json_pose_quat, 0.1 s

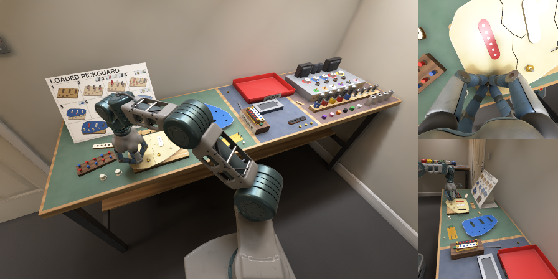R 537 337 43, 0 0 -100, -87 -49 0, 11, tips 0 -15 156, 14 0 155, 0 15 155, -15 0 156. Base. Head -13 47. Camera 18 145 647, 67 -16 -73, -23 -97 0
{"arm": {"position": [0.537, 0.337, 0.043], "rotation": [0.001, -0.864, 0.504, 0.000], "gripper": 0.011, "thumb": [0.000, -0.015, 0.156], "index": [0.014, 0.000, 0.155], "middle": [0.000, 0.015, 0.155], "ring": [-0.015, 0.000, 0.156]}, "base": [0.000, 0.000, 0.000], "head": [-0.230, 0.813]}

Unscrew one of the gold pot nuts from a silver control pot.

{"arm": {"position": [0.537, 0.337, 0.041], "rotation": [0.001, -0.888, 0.460, 0.000], "gripper": 0.000, "thumb": [0.000, -0.013, 0.155], "index": [0.010, 0.000, 0.153], "middle": [0.000, 0.011, 0.153], "ring": [-0.010, 0.000, 0.154]}}
